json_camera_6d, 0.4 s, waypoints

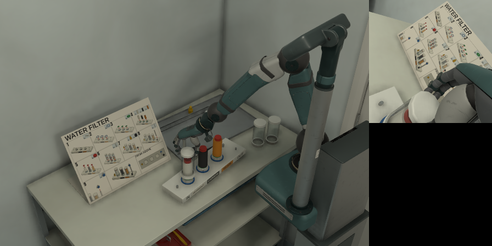R 11 114 1813, 1 80 59, -95 -19 27, 51, tips 15 13 125, 24 78 126, 7 79 125. Base. Camera 1378, -1 -79 -61
{"arm": {"position": [0.011, 0.114, 1.813], "rotation": [-0.326, 0.564, -0.759, -0.945, -0.187, 0.267], "gripper": 0.051, "thumb": [0.015, 0.013, 0.125], "index": [0.024, 0.078, 0.126], "middle": [0.007, 0.079, 0.125]}, "base": [0.000, 0.000, 0.000]}

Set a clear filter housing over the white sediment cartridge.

{"arm": {"position": [0.012, 0.118, 1.815], "rotation": [-0.328, 0.566, -0.757, -0.945, -0.188, 0.268], "gripper": 0.036, "thumb": [0.017, 0.034, 0.121], "index": [0.023, 0.067, 0.124], "middle": [0.006, 0.068, 0.123]}, "base": [0.000, 0.000, 0.000]}
